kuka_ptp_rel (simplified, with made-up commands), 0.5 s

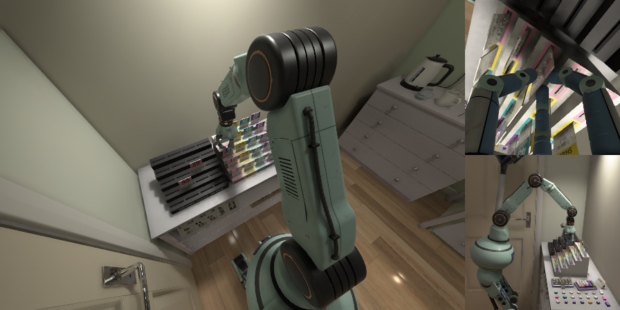R joints 5 27 99 1 49 -7, 482 -44 954, -4 1 -100, 100 2 -4, 14, tips 0 -16 147, 12 8 145, -13 7 146. Torso joints 281. Base. Head -29 52. Camera 38 174 1525, 54 -30 -79, -48 -88 0

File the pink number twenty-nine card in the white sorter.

PTP_REL {A1 0.01, A2 -0.72, A3 -0.22, A4 -0.01, A5 0.93, A6 0.01}
GRIP(19.5)
